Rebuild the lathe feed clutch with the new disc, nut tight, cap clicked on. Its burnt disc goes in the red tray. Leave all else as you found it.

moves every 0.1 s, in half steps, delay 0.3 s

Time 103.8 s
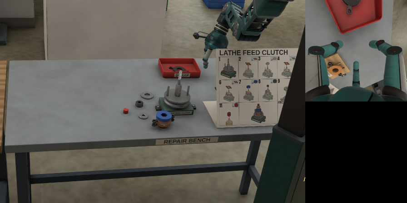C531 R592748753498597525551480583076t500454652i540523652m460523652e606679688

R532500507508438480500
R533500509506438480500
R532498507502436481500
R534496504499436480500
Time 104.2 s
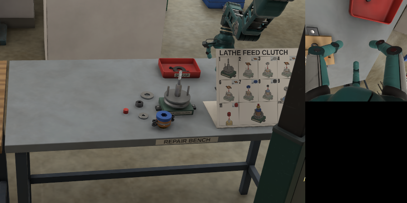C531 R600748754498595530506470595076t500454652i540523652m460523652e606679688

R534494496493438481500
R532494486487438480500
R530492481482438484500
R529492477478440485500
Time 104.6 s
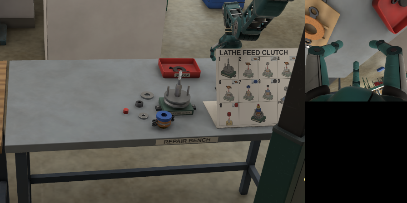C531 R607747754497596528459473587076t500454652i540523652m460523652e606679688

R529490475474444487500
R525490476475448491500
R520492479478458495500
R515494484485470497500
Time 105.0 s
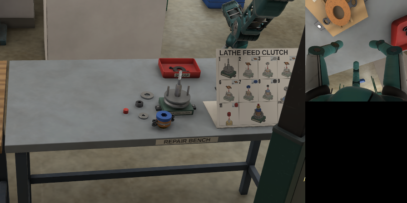C531 R613746749499599512423491564076t500454652i540523652m460523652e606679688

R508496492491484498500
hold
hold
hold
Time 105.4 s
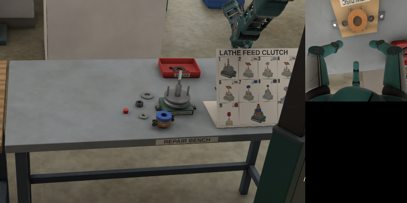C531 R617744746500600500411500545076t500454652i540523652m460523652e606679688

B496500504
B483500516
R500500498 B467499531
B456498543
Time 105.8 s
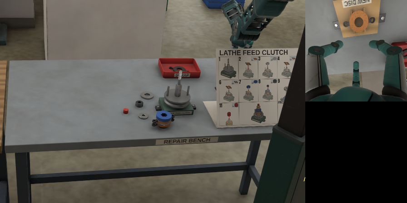C531 R617744746500600500410500544076t500454652i540523652m460523652e606679688

R506494488 B455498543
B463499534
B480500518
R494506512
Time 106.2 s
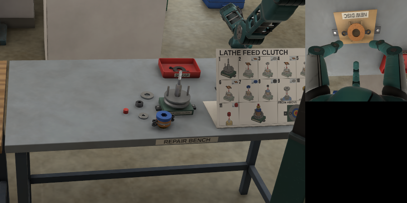C531 R615745736500600499407500536076t500454652i540523652m460523652e609679679

hold
hold
hold
hold
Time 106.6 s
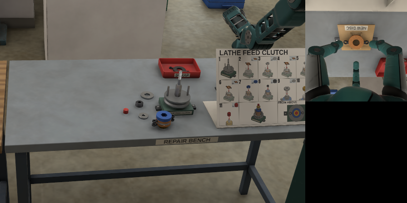C531 R615744730500600500405500531076t500454652i540523652m460523652e612679671

hold
hold
hold
hold
